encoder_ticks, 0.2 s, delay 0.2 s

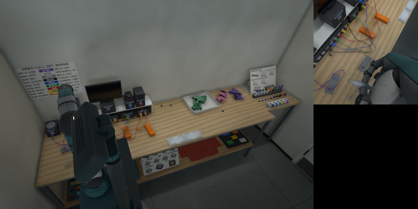R joints 81 3 104 65 108, 161 -453 470, 61 -21 -76, -77 3 -63, 1, tips 19 34 107, 22 55 108, 7 45 62. Torso joints 744. Base. Camera -77 494 1282, -28 -70 -66, -94 34 3
2968,2081,3229,2785,3275,1,19,34,107,22,55,108,7,45,62,744,0,0,2048

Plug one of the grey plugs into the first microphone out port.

3030,2148,3327,2605,3324,0,20,45,102,21,45,101,7,45,62,744,0,0,2048
